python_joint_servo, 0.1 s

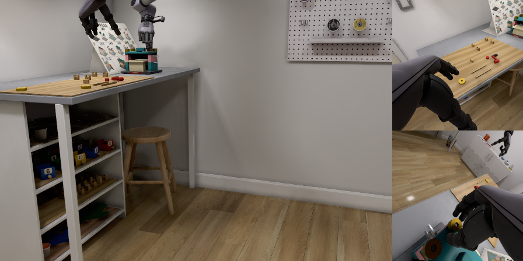R joints 22 34 46 58 -101 -137, 355 -505 934, 1 0 -100, -38 93 -1, 34, tips 15 23 124, 23 72 125, 5 71 125, -11 40 66, -27 38 59. L joints -55 15 135 38 -46 -8, 160 200 1010, -12 -41 -91, -98 22 3, 96, tips 15 10 124, 26 -104 125, 5 -104 126, -11 -40 66, -27 -38 59. Torso joints 774. Base. Camera -585 1328 998, 34 -91 -24, -94 -35 -1
right.servo_j([0.385, 0.591, 0.799, 1.011, -1.764, -2.394])
right.gripper.move(0.034)
right.move_thumb(0.015, 0.023, 0.124)
right.move_index(0.023, 0.072, 0.125)
right.move_middle(0.005, 0.071, 0.125)
right.move_ring(-0.011, 0.040, 0.066)
right.move_little(-0.027, 0.038, 0.059)
left.servo_j([-0.955, 0.256, 2.356, 0.667, -0.808, -0.131])
left.gripper.move(0.096)
left.move_thumb(0.015, 0.010, 0.124)
left.move_index(0.026, -0.104, 0.125)
left.move_middle(0.005, -0.104, 0.126)
left.move_ring(-0.011, -0.040, 0.066)
left.move_little(-0.027, -0.038, 0.059)
torso.move(0.774)
base.move(0.000, 0.000, 0.000)

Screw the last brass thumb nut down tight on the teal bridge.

right.servo_j([0.494, 0.527, 0.650, 0.798, -1.823, -2.639])
right.gripper.move(0.026)
right.move_thumb(0.015, 0.027, 0.124)
right.move_index(0.023, 0.068, 0.125)
right.move_middle(0.005, 0.066, 0.125)
right.move_ring(-0.011, 0.040, 0.065)
left.servo_j([-0.956, 0.255, 2.356, 0.670, -0.809, -0.133])
left.move_thumb(0.015, 0.011, 0.123)
left.move_index(0.026, -0.105, 0.125)
left.move_middle(0.005, -0.103, 0.126)
left.move_ring(-0.012, -0.040, 0.065)
